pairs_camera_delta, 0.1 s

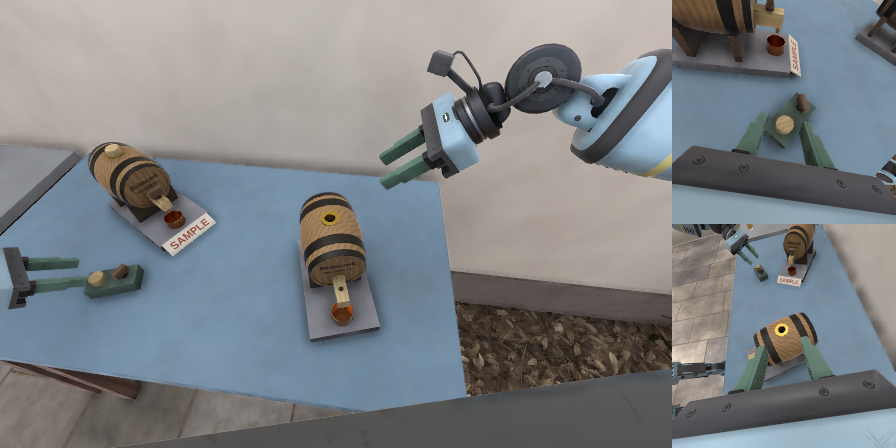R 82 -86 465, -73 38 57, 8 -77 63, 46. L -518 95 594, 54 4 84, 69 56 -47, 46. Base. Camera 593, 0 -64 -77

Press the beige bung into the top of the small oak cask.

R: position x=+0 y=+0 z=+0 | L: position x=+10 y=+10 z=+19 rotation rx=-0.1 ry=+0.1 rz=+0.0 | base forward=+0 left=+0 turn_left=+0.0
